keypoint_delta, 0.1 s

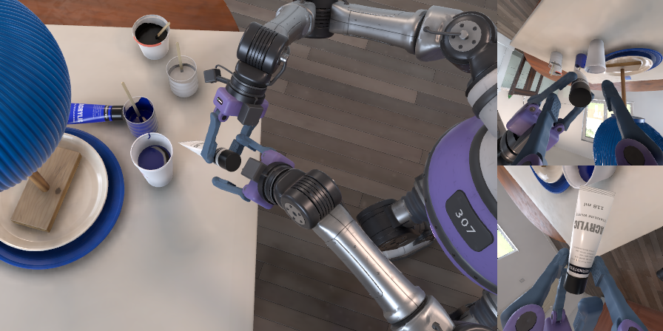R -46 1027 476, -35 74 -58, 80 55 22, 37. L -22 1006 448, -57 61 56, -48 30 -82, 70. Camera 1268, 0 92 40, 100 0 0

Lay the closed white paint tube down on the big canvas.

R496499517531523512471483497 L516484484500499500500499500
